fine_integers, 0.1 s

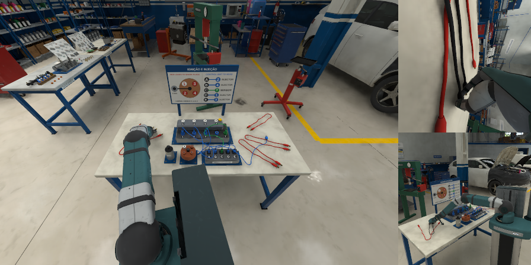R 102 -799 813, -48 -54 -69, 75 -67 0, 4, tips 15 33 125, 15 61 126, 6 43 74. Base. Head -103 45. Camera -78 94 1628, -16 -69 -71, -98 22 0
10219,-79890,81285,23999,10763,-10203,413,1486,3297,12457,1531,6116,12596,636,4304,7398,0,0,0,-17926,7878

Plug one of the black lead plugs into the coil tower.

10328,-79989,81262,24018,10742,-10241,16,1535,3638,12357,1581,5617,12498,628,4313,7363,-19,0,-4,-17923,7878
